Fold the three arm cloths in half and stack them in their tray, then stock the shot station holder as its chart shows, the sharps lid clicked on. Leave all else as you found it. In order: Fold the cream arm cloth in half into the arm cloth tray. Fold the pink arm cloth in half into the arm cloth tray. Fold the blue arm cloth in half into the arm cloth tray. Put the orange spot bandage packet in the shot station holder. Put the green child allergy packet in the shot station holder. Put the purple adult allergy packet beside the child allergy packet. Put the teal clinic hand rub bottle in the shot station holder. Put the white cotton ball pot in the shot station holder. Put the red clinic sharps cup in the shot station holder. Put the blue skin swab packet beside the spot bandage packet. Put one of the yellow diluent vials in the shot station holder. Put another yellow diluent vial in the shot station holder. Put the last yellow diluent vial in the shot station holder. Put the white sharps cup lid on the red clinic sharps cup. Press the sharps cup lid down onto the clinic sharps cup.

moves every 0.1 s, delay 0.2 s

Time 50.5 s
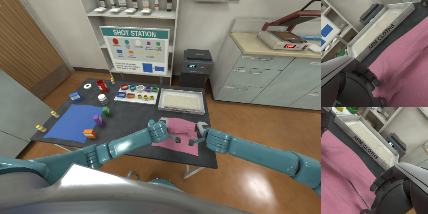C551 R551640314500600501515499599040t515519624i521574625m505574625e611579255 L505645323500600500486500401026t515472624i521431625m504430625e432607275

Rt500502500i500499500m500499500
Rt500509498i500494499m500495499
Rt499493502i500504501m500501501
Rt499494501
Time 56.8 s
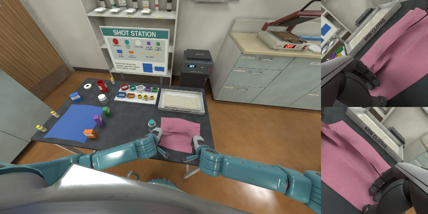C551 R545648299501600500522500598021t514528625i521568625m504560625e607587250 L496648310501600501478501403024t515469624i521432625m504428625e419607267

Rm500495500 Lt500495500
Rm500495500 L500503500t500494499
R501503501t501501500i500501500m500494500 Lt500493499
Rm500494499 Lt500493499
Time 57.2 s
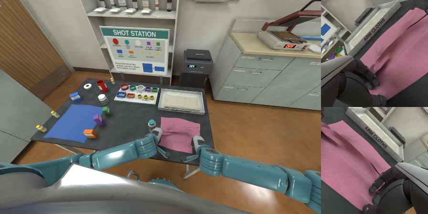C551 R545648299500600499521501598018t514529624i521569625m504554626e608587250 L496648309500600500477500403023t515467625i521432625m504428625e419607267

Rt501507499i500497500m501497499
Rt502520494i500487497m501494496 L499503501t500492499
Rt504532487i499480493m501491494 L499502502t500492499
Rt504531486i499481493m501490495 Lt501491499
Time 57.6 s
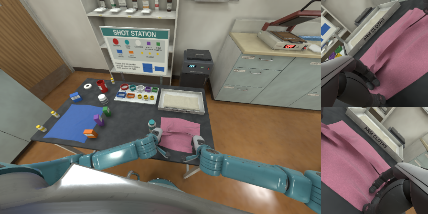C551 R545648299500600500521500598012t515531624i521567625m504549625e608587250 L496648309500600499477500403021t515466626i521432625m504428625e419607267

L499503502t500489499m500499500
R500502500t502522489
R501503500t502523488i500488495m502491495 Lt500490498
Rt502524488i500487495m502490495 Lt502481494i500511498m501507499
